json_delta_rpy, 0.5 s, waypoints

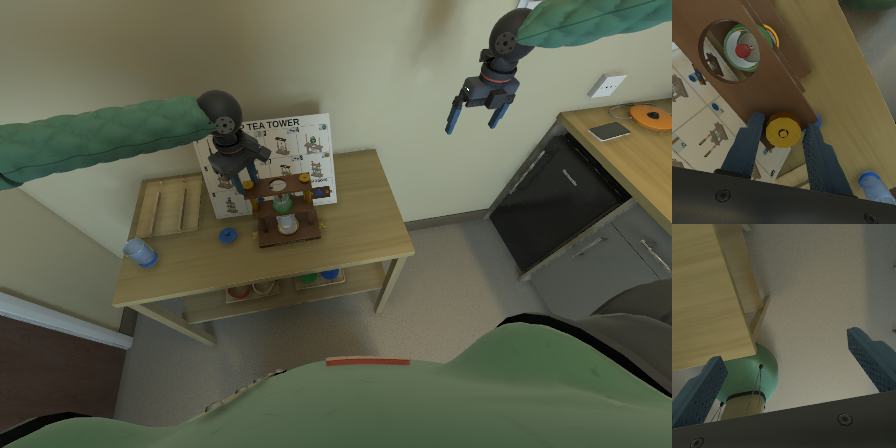R 662 -476 338, 0 0 -100, 0 -100 0, 110. L 656 116 249, -1 0 -100, -67 74 0, 37. Base. Camera 133 -16 807, 54 -11 -84, -19 -98 0

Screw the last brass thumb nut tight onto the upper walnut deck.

{"right": {"position": {"x": 0.1, "y": -0.1, "z": 0.1}}, "left": {"position": {"x": 0.4, "y": -0.2, "z": 0.7}, "rotation": {"roll": 0.1, "pitch": -0.2, "yaw": 60.2}}}
